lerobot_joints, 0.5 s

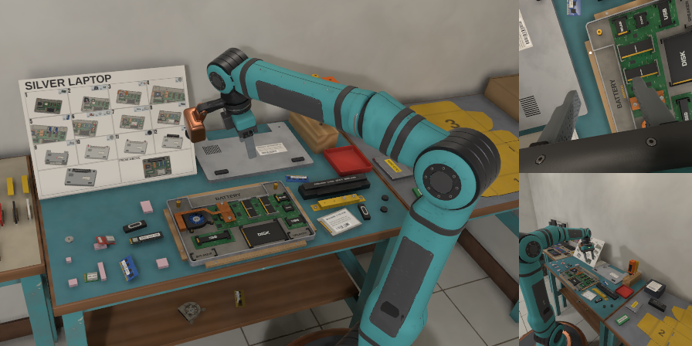R joints -18 -7 107 -14 89 -59, 543 104 173, -6 -27 -96, -98 19 0, 63. Camera -431 733 994, 65 -45 -62, -50 -86 11
{"j1.pos": -18.4, "j2.pos": -7.1, "j3.pos": 106.7, "j4.pos": -14.1, "j5.pos": 88.6, "j6.pos": -59.0, "grip.pos": 57}

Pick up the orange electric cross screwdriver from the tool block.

{"j1.pos": -4.7, "j2.pos": -4.7, "j3.pos": 95.2, "j4.pos": -9.2, "j5.pos": 96.8, "j6.pos": -50.7, "grip.pos": 57}
